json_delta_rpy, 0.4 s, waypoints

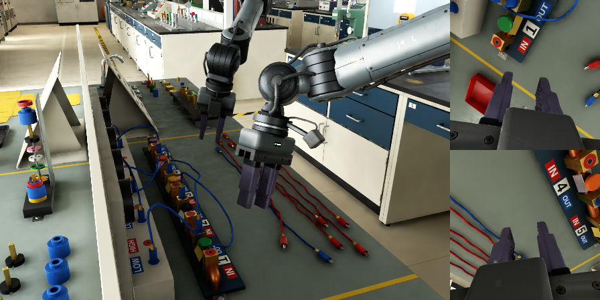R 247 -145 109, 14 -15 -98, 92 -36 18, 32. L 285 252 130, 30 20 -93, -89 -28 -35, 32. Base. Camera 535 837 493, -29 -87 -39, -95 32 0

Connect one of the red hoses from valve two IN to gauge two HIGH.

{"right": {"position": {"x": -43.8, "y": -94.4, "z": -13.8}, "rotation": {"roll": -17.4, "pitch": 9.3, "yaw": 6.6}}, "left": {"position": {"x": -42.1, "y": -21.0, "z": -26.0}, "rotation": {"roll": 17.9, "pitch": 10.9, "yaw": -13.6}}, "base": {"forward": 0.1, "left": 0.0, "turn_left": 0.0}}
